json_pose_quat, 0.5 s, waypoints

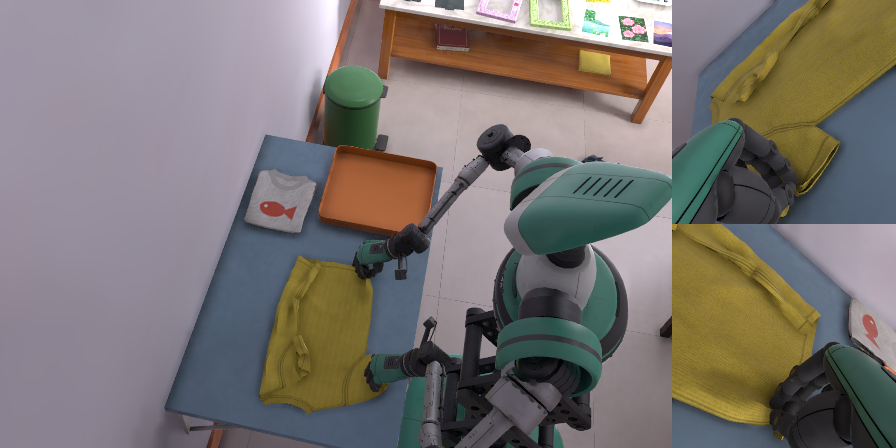R 421 -180 15, 3 1 -100, 100 1 3, 0, tips 15 42 123, 21 55 125, 4 53 124, -13 50 122, -28 52 109. L 326 107 14, 2 0 -100, -100 -1 -2, 0, tips 15 -46 121, 21 -54 124, 4 -55 124, -12 -52 122, -28 -54 109. Base. Camera 347 862 1705, 9 -57 -81, -98 -21 4
{"right": {"position": [0.421, -0.180, 0.015], "rotation": [0.006, 0.704, 0.710, 0.014], "gripper": 0.000, "thumb": [0.015, 0.042, 0.123], "index": [0.021, 0.055, 0.125], "middle": [0.004, 0.053, 0.124], "ring": [-0.013, 0.050, 0.122], "little": [-0.028, 0.052, 0.109]}, "left": {"position": [0.326, 0.107, 0.014], "rotation": [0.007, -0.711, 0.703, -0.005], "gripper": 0.000, "thumb": [0.015, -0.046, 0.121], "index": [0.021, -0.054, 0.124], "middle": [0.004, -0.055, 0.124], "ring": [-0.012, -0.052, 0.122], "little": [-0.028, -0.054, 0.109]}, "base": [0.000, 0.000, 0.000]}

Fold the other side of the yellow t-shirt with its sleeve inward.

{"right": {"position": [0.421, -0.180, 0.020], "rotation": [0.002, 0.704, 0.710, 0.007], "thumb": [0.017, 0.057, 0.117], "index": [0.020, 0.045, 0.122], "middle": [0.005, 0.049, 0.123], "ring": [-0.013, 0.049, 0.122], "little": [-0.027, 0.052, 0.109]}, "left": {"position": [0.327, 0.107, 0.021], "rotation": [0.004, -0.711, 0.703, 0.000], "thumb": [0.017, -0.056, 0.117], "index": [0.020, -0.046, 0.121], "middle": [0.004, -0.052, 0.123]}}
